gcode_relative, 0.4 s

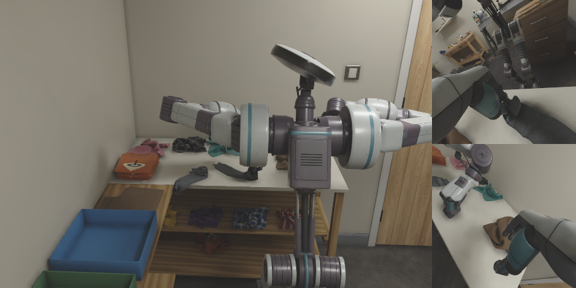R 548 -122 1005, 1 0 -100, 90 44 1, 70, tips 21 13 153, 30 103 154, 6 104 154. L 545 153 866, -1 0 -100, 86 52 0, 0, tips 20 -45 153, 30 -63 155, 7 -59 153. Base. Camera -1295 239 1815, 91 6 -41, 6 -100 0

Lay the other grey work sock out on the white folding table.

T1 G91 G1 X0.0 Y0.0 Z0.0 A0.0 B0.0 C0.0 S70.5
T2 G91 G1 X4.8 Y-30.1 Z-13.5 A-0.3 B0.1 C-5.9 S0.0
